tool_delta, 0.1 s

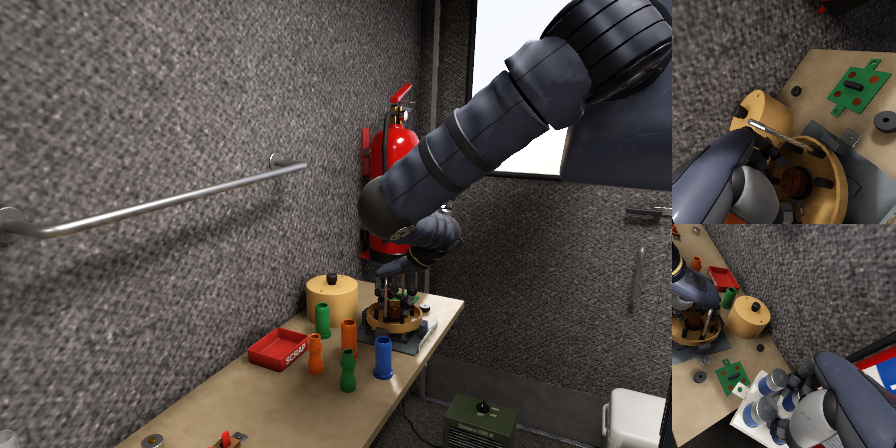R 260 327 1226, 0 100 0, -100 0 -2, 13, tips 16 27 124, 15 65 125, 6 45 62, -10 42 56, -22 42 51. L 124 483 1000, -12 98 -12, 73 0 -68, 29, tips 15 -17 125, 15 -77 126, 6 -44 74, -10 -40 66, -21 -39 60. Base. Camera 1305, 0 27 96, 100 2 0

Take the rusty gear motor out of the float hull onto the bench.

R500500499500500500487t501516495i502484495m500500500r500500501l500500500 L501501504500500500501t500500500i500500500m500499500r500500500l501500500 B500500500
